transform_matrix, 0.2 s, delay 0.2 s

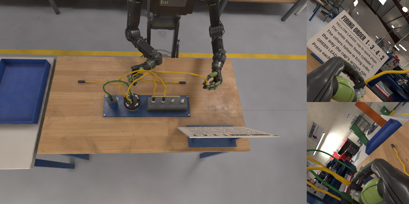R 565 -228 174, 98 -19 0, -19 -98 -1, 11, tips 15 32 124, 24 58 125, 6 59 125, -10 42 56, -22 42 51. L 588 197 186, 56 -82 -10, -83 -56 -4, 11, tips 15 -31 125, 23 -56 126, 6 -58 126, -10 -43 56, -22 -41 51. Base. Camera 1068 -172 1111, -37 6 -93, 1 100 6
right matrix: -0.002 -0.191 0.982 0.565 -0.006 -0.982 -0.191 -0.228 1.000 -0.006 0.001 0.174; gripper: 0.011; thumb: 0.015 0.032 0.124; index: 0.024 0.058 0.125; middle: 0.006 0.059 0.125; ring: -0.010 0.042 0.056; little: -0.022 0.042 0.051
left matrix: 0.025 -0.830 0.557 0.588 -0.101 -0.556 -0.825 0.197 0.995 -0.036 -0.098 0.186; gripper: 0.011; thumb: 0.015 -0.031 0.125; index: 0.023 -0.056 0.126; middle: 0.006 -0.058 0.126; ring: -0.010 -0.043 0.056; little: -0.022 -0.041 0.051
base: 0.000 0.000 0.000

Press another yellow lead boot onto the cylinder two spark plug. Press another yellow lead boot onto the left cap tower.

right matrix: -0.001 -0.363 0.932 0.567 -0.004 -0.932 -0.363 -0.219 1.000 -0.004 0.000 0.175; gripper: 0.000; thumb: 0.017 0.050 0.118; index: 0.022 0.050 0.123; middle: 0.005 0.051 0.121; ring: -0.011 0.042 0.056; little: -0.021 0.041 0.051
left matrix: 0.002 -0.812 0.583 0.589 -0.004 -0.583 -0.812 0.186 1.000 0.000 -0.004 0.186; gripper: 0.000; thumb: 0.017 -0.050 0.118; index: 0.021 -0.046 0.122; middle: 0.006 -0.051 0.123; ring: -0.011 -0.042 0.056; little: -0.021 -0.041 0.051
